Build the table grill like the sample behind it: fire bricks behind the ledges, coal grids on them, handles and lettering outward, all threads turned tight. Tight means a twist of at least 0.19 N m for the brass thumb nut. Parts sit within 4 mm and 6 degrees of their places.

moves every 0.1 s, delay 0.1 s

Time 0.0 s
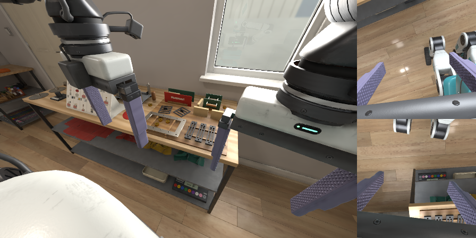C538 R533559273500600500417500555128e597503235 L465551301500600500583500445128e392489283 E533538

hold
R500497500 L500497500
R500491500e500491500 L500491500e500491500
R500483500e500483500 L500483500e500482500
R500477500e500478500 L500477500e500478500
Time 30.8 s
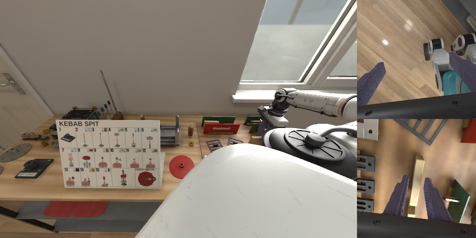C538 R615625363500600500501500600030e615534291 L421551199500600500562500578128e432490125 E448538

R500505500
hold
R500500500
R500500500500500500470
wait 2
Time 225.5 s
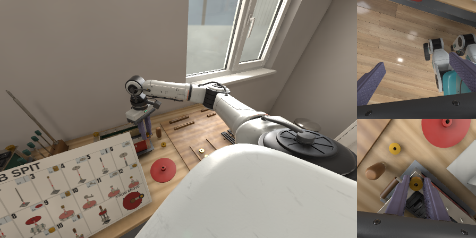C538 R460610355500600500450500413024e534550346 L421551199500600500562500578128e432490125 E448538

hold
hold
R500500500500523500500
R500500500500547500500
R500500500500555500500
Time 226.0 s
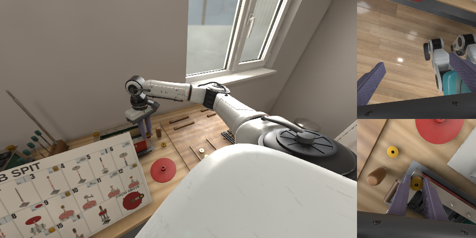C538 R460610355500600500431500428023e534550346 L421551199500600500562500578128e432490125 E448538

R500500500500556500500
R500500500500556500500
R500500500500556500500
R500500500499556500500
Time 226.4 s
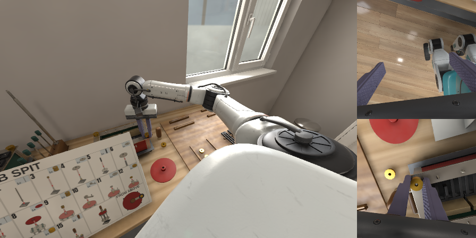C538 R460610355500600500400500504023e534552346 L421551199500600500562500578128e432490125 E448538

R500500500499555500500
R500500500500555500500
R500500500500556500500
R500500500500556500500
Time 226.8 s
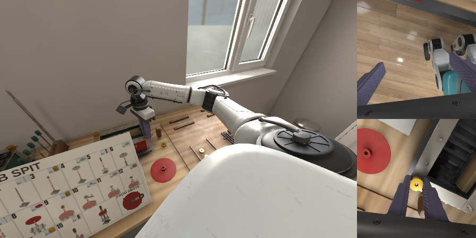C538 R460610355500600500436500577023e534553346 L421551199500600500562500578128e432490125 E448538

R500500500500556500500
R500500500500556500500
R500500500500556500500
R500500500500555500500
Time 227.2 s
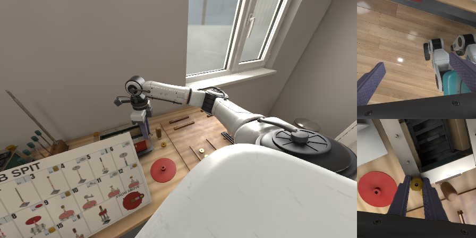C538 R460610356500600500516500599023e533555345 L421551199500600500562500578128e432490125 E448538

R500500500499555500500
R500500500499556500500
R500500500500556500500
R500500500500556500500
